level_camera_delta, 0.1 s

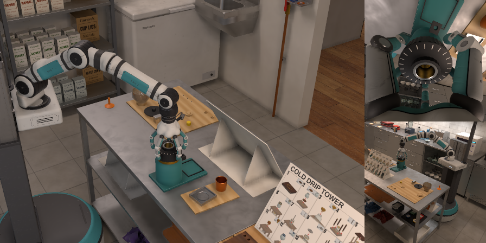R -47 1196 1637, 0 100 0, 1 0 -100, 120, tips 0 -68 147, 65 -21 147, 40 55 147, -40 55 147, -65 -21 147. Base. Camera 2146, 1 54 84, 100 -1 0

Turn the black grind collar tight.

R499500500500448500501t500499500i501500500m501501500r499501500l500500500 B500500500
